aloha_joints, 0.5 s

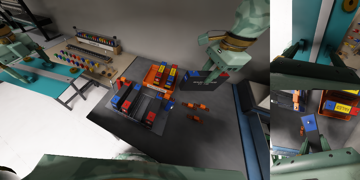R joints 128 56 -105 114 -109 111 -73, 446 -261 197, 0 0 -100, 100 5 0, 34. L joints 108 78 -78 109 150 -138 -19, 422 419 208, 0 0 -100, 97 -24 0, 99. Torso joints 277. Base. Head 4 53. Camera 166 5 453, 60 4 -80, 7 -100 0
[1.886, 1.359, -1.368, 1.901, 2.623, -2.404, -0.337, 0.90, 2.228, 0.974, -1.833, 1.986, -1.903, 1.944, -1.274, 0.31, 0.277, 0.000, 0.000, 0.000, 0.068, 0.925]

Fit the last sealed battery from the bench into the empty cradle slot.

[1.888, 1.361, -1.366, 1.902, 2.624, -2.404, -0.337, 0.81, 2.232, 0.673, -1.704, 2.032, -1.764, 1.892, -1.457, 0.01, 0.277, 0.000, 0.000, 0.000, 0.069, 0.925]
